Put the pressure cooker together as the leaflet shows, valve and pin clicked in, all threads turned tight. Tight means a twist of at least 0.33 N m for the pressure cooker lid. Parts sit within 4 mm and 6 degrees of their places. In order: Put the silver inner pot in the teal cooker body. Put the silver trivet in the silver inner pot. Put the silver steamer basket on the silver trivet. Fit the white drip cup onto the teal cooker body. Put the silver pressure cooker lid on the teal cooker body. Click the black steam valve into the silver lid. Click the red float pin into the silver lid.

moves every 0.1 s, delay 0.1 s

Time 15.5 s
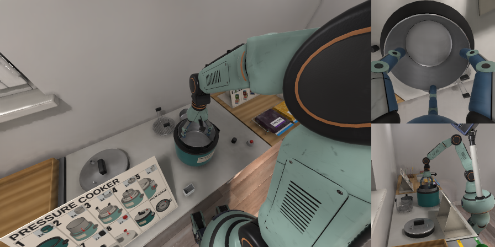C550 R510619343494600502407493536118t500432647i557533647m443533647e541514272

R468474504508503512500t500508501i489493501m511494501
R462479513510504514500t500501500i499499500m501499500
R460484520510504515500i503501500m498501500
R459488527506504514500t500498499
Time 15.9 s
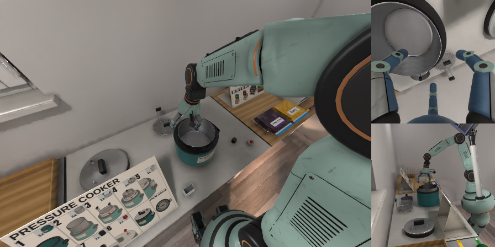C550 R496610347478597514411474538108t500436647i553530647m447530647e542512267

R458492532502503513500i503502499
R458498534497502510500
R461502534492501506500
R465505532489501503500
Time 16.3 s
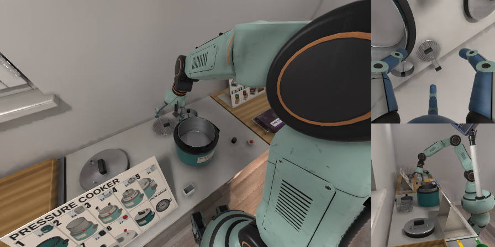C550 R478607360464592515418461542115t500434647i557533647m444532647e537516276

R470507529488501501500
R475510525488500500500
R478512523488500499500
R480514522489500499500
